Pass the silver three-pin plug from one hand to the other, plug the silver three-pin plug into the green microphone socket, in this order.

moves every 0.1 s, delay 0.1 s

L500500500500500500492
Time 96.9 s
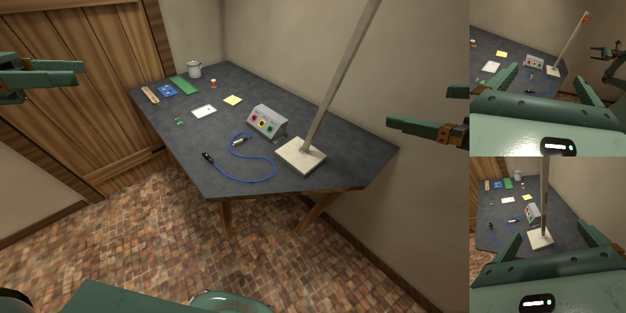C549 R579538315479540589591473533110e620576238 L428530330586519548551482416110e377580264

L505506503499500502500
L514516508498501504491
R500499499 L524526514498501507500
L531534518497501509492
L534539520496501510500
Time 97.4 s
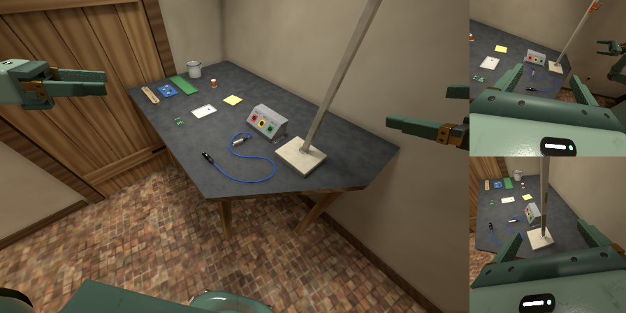C549 R579538315479540589591473533110e620576238 L434536334585525546551483416094e377580265

L535540521496501511492e503495514
L535540522496501511500
L535540522496501511492
L535540522496501511500
L535539522496501511492
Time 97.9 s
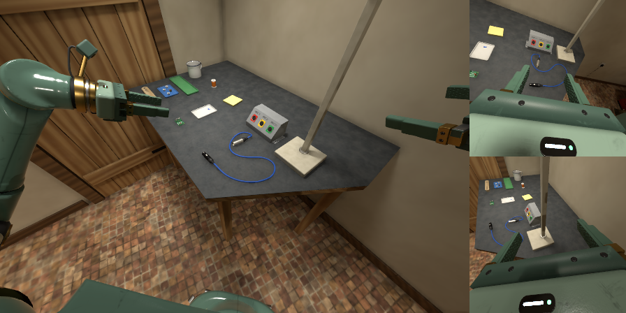C549 R579538315480540589591473533110e620576238 L454560346578547541552488415070e379577273

L536539522496501511500e523504530
L536539522497500511492
L536539522497500511500
L535539521496500512492
L534540521496501512500
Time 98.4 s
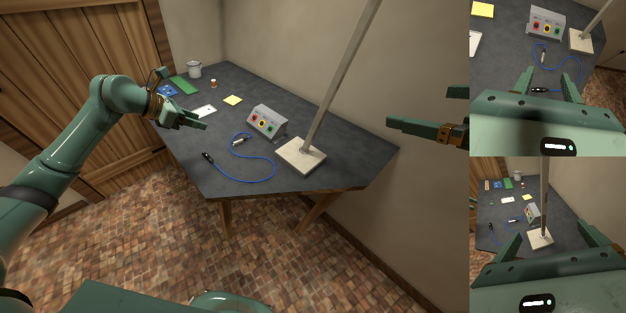C549 R579538315480540589591473533110e620576237 L471579357569563536552492415054e391578288

L534540521496501513500
L534541521495501514500
L533541521495500515500
L527536517496500515500
L519528511496500514500
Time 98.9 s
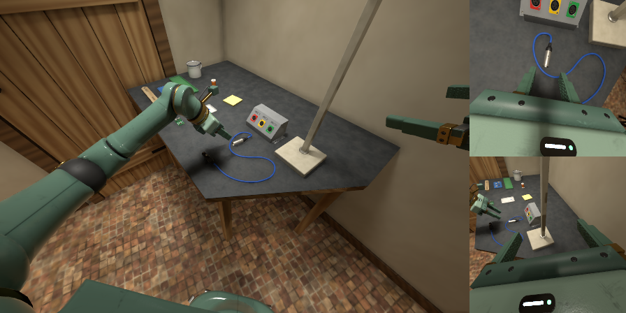C549 R579538315480540589591473533110e620576237 L490604369550582527552497415046e412577303

L510517506497500509500
L504507502499500504500
hold
L500499500
L500499500500500500485
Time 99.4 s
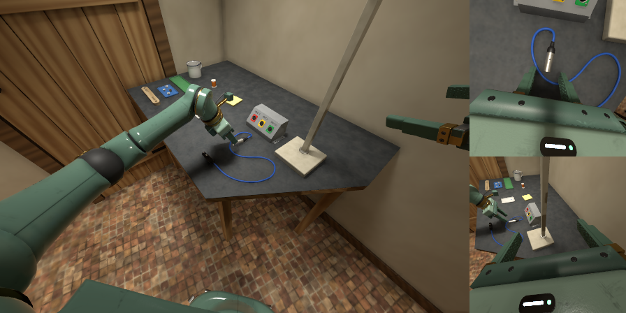C549 R579538315479540589591473533110e620576237 L494610371541588524552500414046e422574308

L502505501
L506515503
L508520504e508502501
L508519504e507500502
L505513503
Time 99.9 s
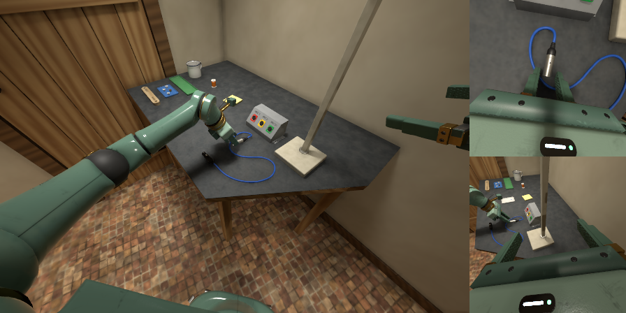C549 R579538315479540589591473533110e620576237 L497616373540588524552500414031e424575308

L504508502
L502503501
hold
L501503500
L501503500500501500470
hold
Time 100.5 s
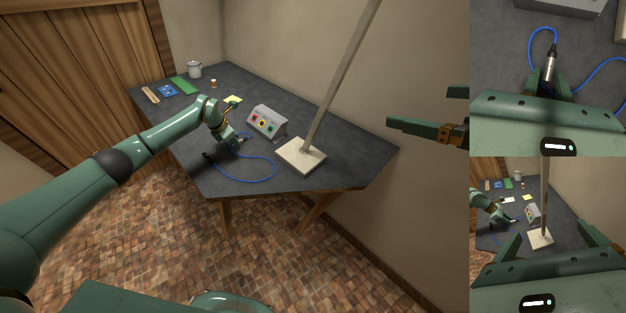C549 R579538315479540589591473533110e620576238 L498619374540588525552500415030e426575308

hold
hold
hold
hold
R491506506498498500489 L501497499
R481513512496496501478 L501491499500502499500
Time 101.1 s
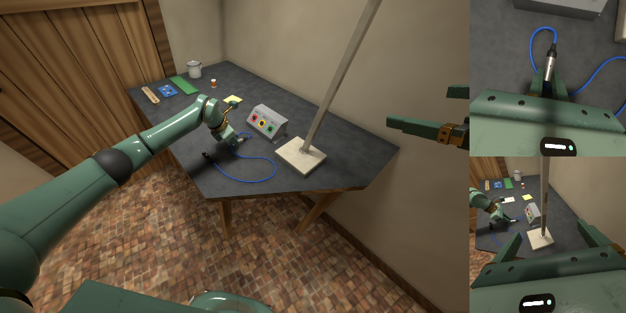C549 R579538315479540589590473533110e620576238 L498619374540588525551501414018e426575308

R471521519493494502500e487506522 L502483499502508498500
R463525522492492502490e480509529 L503478496504516497500
R456529526491491502500e474511533 L505477494506521496500
R453531529490491502489e470512533 L506477493506524495500
R452532529490491502500e467511532 L506478492506524495500
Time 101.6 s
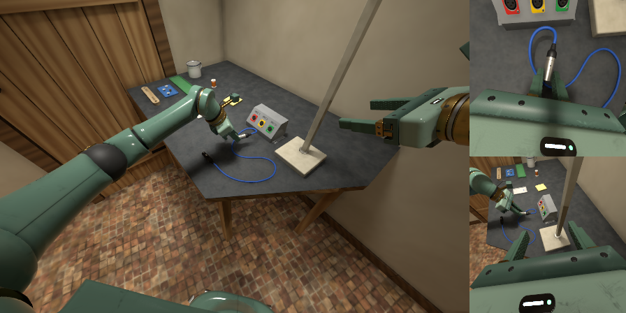C549 R563549325468550580587481546078e612579250 L500610372548585520533504406018e424572309

R452532528490490502489e465511530 L507480490506524496500
R452533529490490502500e463510528 L508481489507524496500
R452532529490491502489e462506526 L509481489507525495500
R452533527489491502500e462503524 L509481487507527495500
R453532526488490502500e462500523 L509480486507527495500
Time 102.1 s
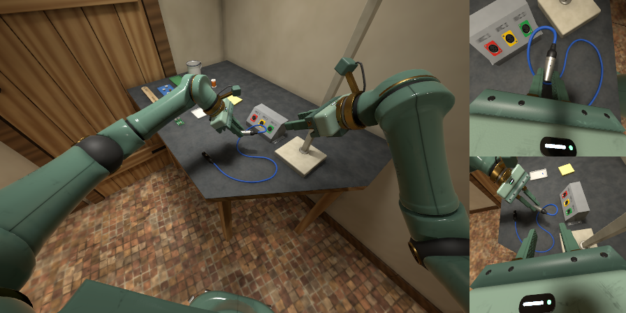C549 R535569343453564561577496564045e594584266 L504599367562578503485516402018e423567311

R460529522489490502500e466498521 L509480486507527495500
R468524517490491502500e473496517 L507481488506525496500
R479517510492493502500e482495511 L505484491505520497500
R488510505495495501500 L504488493504514497500
R495504501498497501500 L502493495502508498500
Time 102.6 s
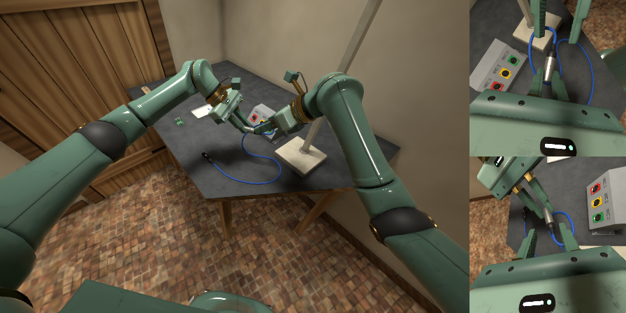C549 R518582353443572540565511575045e578582276 L508590361565574484448529420018e427561314

hold
hold
hold
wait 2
R497506503
R494512506501501500500
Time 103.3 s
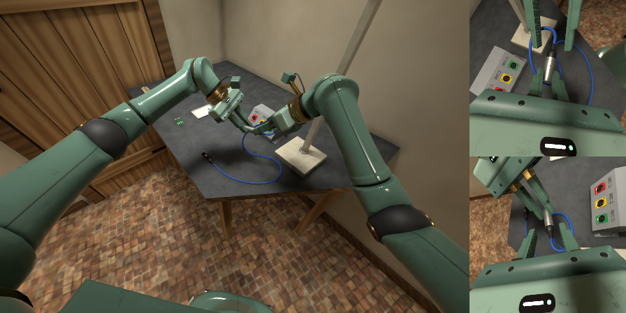C549 R518582353442572538564512576045e577582277 L509589360565574482444530422018e428559315

R492512506
R493510504
R495506503
R496504502
hold
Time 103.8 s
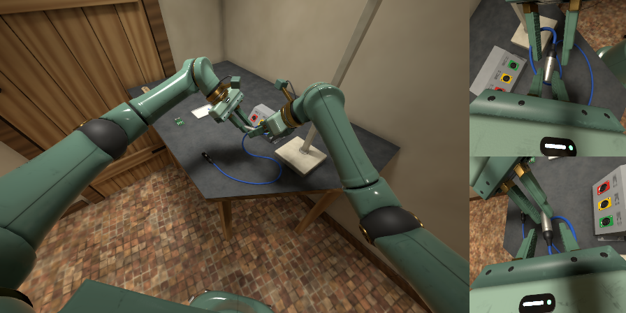C549 R515588356442571539565511576045e574583277 L509589360565574482444530422018e428559315

hold
hold
R500499499501500501460
R500499499501500501460
R501499499500500500460
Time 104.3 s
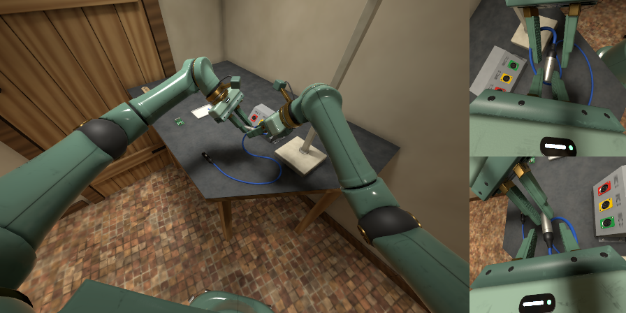C549 R514588356441571539564511576040e573584276 L509589360565574482444530422018e428559315

hold
R500500500 L500500500
hold
R500499499
hold
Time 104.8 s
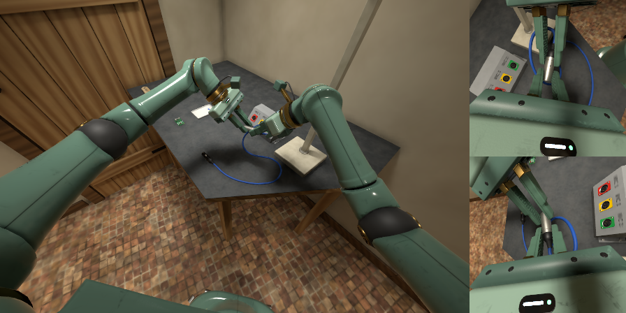C549 R514588356441571539565511576018e573584276 L509589360565574482444530422018e428559315

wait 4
R500498498
hold
hold
R499499499
L500500500501500500527
hold
hold
hold
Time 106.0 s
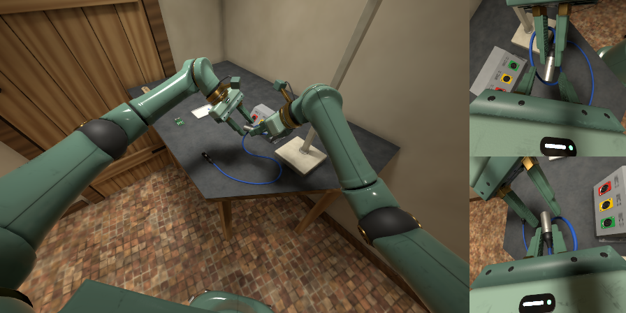C549 R514588356441571539564511576018e573584276 L509589360565573482444531423045e428560315

L498498500
L491491502500499501500
R500499500500501500500 L483484504502498502500
R501500502498506501500 L477482507506495503500
R502501505496511503500 L472483510510492505500
R503503508494518504500 L470485511512490506500
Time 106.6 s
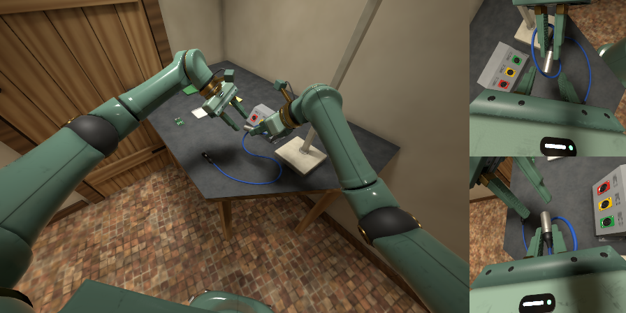C549 R514588357442571540567513573018e573584276 L502584362564576487446532422045e422557315

R503503511493524505500e491505499 L470488511512490507500
R503504512492528505500e487505500 L475490509510491506500
R504504513491530505500e485502501 L481491507508493505500
R504504514490531506500 L489494504
R503504514490531506500
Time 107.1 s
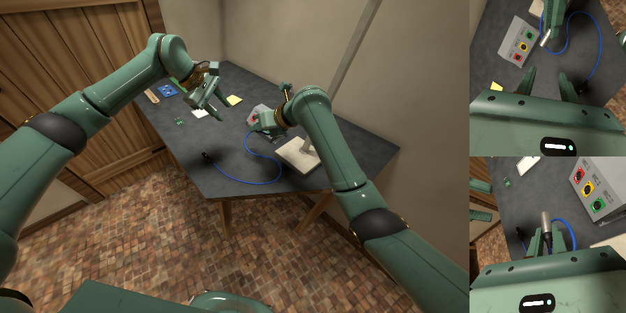C549 R516590363456573552589528536018e568585276 L489578368555582513456542421045e409553312

R503505514491531506500 L500500500500500500500
R504505514491531506500
R504505513491531506500
R505505511490530506500
R506505510490530506500
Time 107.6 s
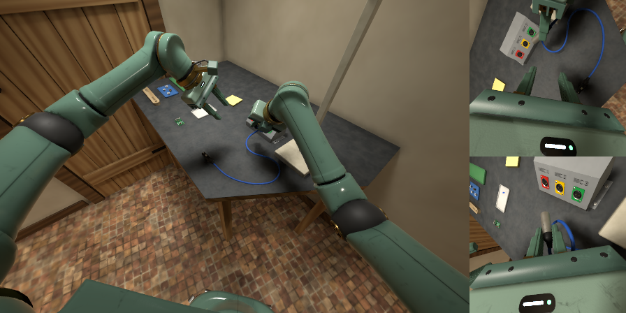C549 R518594370478579557589541478018e558582280 L488577369555583514456543421045e409553312

R507505509491531506500
R508507508491531506500
R509507507491530506500
R509507506491528506500
R508507504493525506500e493480510
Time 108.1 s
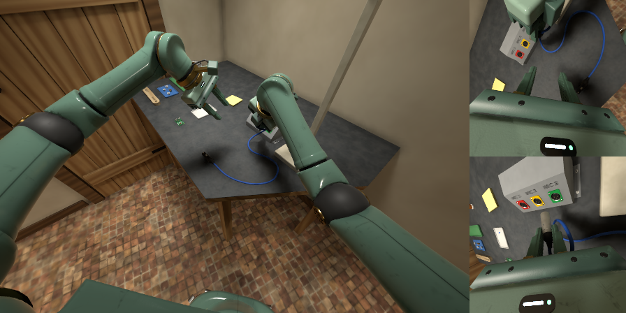C549 R521597375496587550561541432018e548574285 L488577368555583514456543421045e409553312

R507505503495519505500e497484508
R506504502496514503500e497488505
R503501500498508502500
L499499499
R500499499500500500500
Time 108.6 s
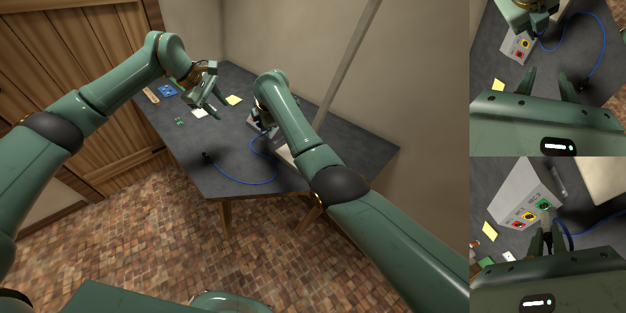C549 R525600377505592539527537411017e546566288 L488577368555583514456543421045e409553312

hold
hold
R505503502502501500500
R509507505503502501500
R509507505503501501500
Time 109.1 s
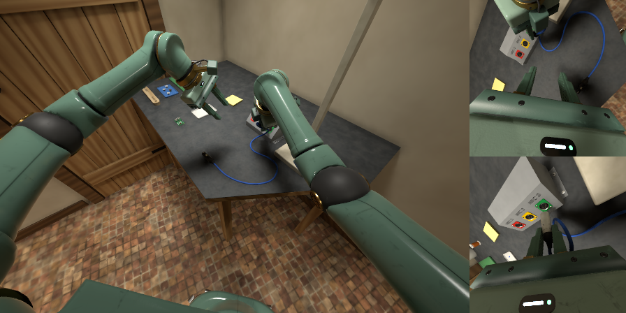C549 R526601377505591540527537411017e546567288 L488577368555582514456543421045e409553312

R506505504
R505505503
R506505504
R508508506
R508508506
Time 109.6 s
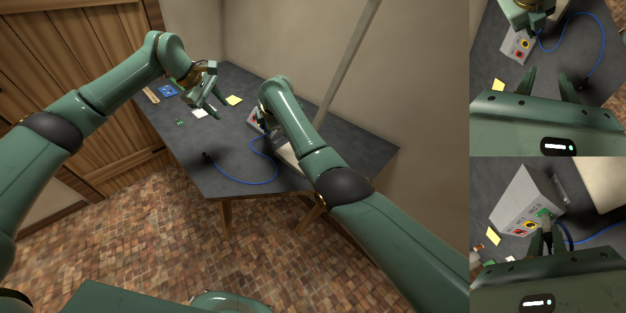C549 R530604380505590542526540412017e548568288 L488577368555582514456543421045e409553312

R507507505
R508508506
R507508506
hold
hold
